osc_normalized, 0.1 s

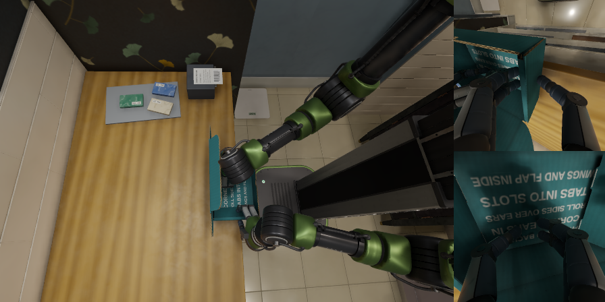R 445 -33 884, 5 21 -98, -1 98 21, 25, tips 0 -21 145, 12 21 147, -12 21 146. L 400 110 905, 20 -43 -88, 11 90 -42, 26, tips 0 21 146, 12 -23 147, -12 -21 147. Base. Camera 505 143 1675, -8 -33 -94, -100 6 7

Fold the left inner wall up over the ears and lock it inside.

[0.000, 0.000, 0.000, 0.000, 0.000, 0.000, 0.23, 0.000, 0.000, 0.000, 0.000, 0.000, 0.000, 0.000, 0.000, 0.000, -0.002, -0.009, -0.032, 0.081, -0.032, 0.024, 0.60, 0.000, 0.007, 0.000, 0.000, 0.002, -0.007, 0.000, 0.000, 0.000, 0.000, 0.000, 0.000]
